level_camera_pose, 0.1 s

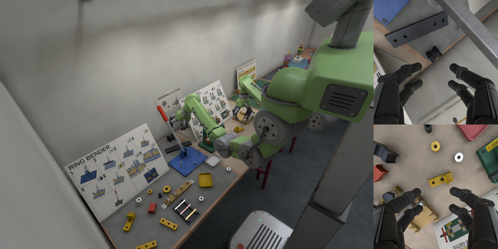R 327 732 1090, 0 100 0, -99 0 -14, 52, tips 18 -34 146, 18 34 146, -18 34 146, -18 -34 146. L -110 689 970, -43 84 34, -90 -40 -15, 51, tips 18 33 147, 18 -34 147, -18 -34 147, -18 33 147. Base. Camera 841, -4 58 82, 100 7 0
R582683523500600500401500486052t500500500i500500500m500500500r500500500 L473672492457584534410460485051t500500500i500500500m500500500r500500500 B500500500

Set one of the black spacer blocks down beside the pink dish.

R582683523500600500401500486053t500499500 L468676495455581537412465469052i500499500m500499500r500501500
